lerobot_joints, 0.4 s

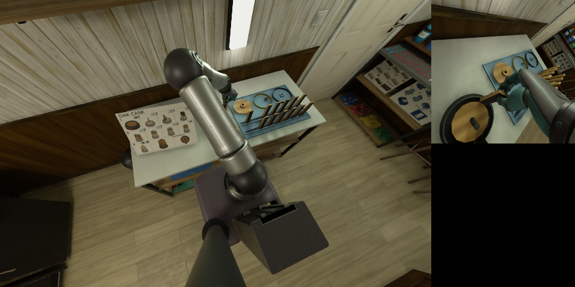R joints -19 56 -42 97 33 19 27, 575 -151 208, -5 13 -99, 51 -85 -14, 7, tips 14 36 124, 23 58 125, 6 58 125, -10 42 57, -22 41 52. Torso joints 875. Base. Camera 1 133 919, 41 -15 -90, -35 -94 0
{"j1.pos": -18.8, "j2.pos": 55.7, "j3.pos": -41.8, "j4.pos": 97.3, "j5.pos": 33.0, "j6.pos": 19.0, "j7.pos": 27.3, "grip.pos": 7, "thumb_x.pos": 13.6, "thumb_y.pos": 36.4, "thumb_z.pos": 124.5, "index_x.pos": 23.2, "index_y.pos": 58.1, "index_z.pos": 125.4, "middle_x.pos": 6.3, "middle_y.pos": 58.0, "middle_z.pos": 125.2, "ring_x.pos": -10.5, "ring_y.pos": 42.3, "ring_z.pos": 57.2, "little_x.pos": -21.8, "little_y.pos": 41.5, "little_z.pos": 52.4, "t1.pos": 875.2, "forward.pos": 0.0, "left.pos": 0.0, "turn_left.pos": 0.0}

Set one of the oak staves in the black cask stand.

{"j1.pos": -18.8, "j2.pos": 56.2, "j3.pos": -41.4, "j4.pos": 97.6, "j5.pos": 33.3, "j6.pos": 17.7, "j7.pos": 27.4, "grip.pos": 0, "thumb_x.pos": 14.6, "thumb_y.pos": 43.4, "thumb_z.pos": 122.5, "index_x.pos": 22.7, "index_y.pos": 55.2, "index_z.pos": 124.3, "middle_x.pos": 6.1, "middle_y.pos": 54.6, "middle_z.pos": 123.8, "ring_x.pos": -10.6, "ring_y.pos": 42.5, "ring_z.pos": 56.9, "little_x.pos": -21.1, "little_y.pos": 40.6, "little_z.pos": 53.0, "t1.pos": 875.2, "forward.pos": 0.0, "left.pos": 0.0, "turn_left.pos": 0.0}
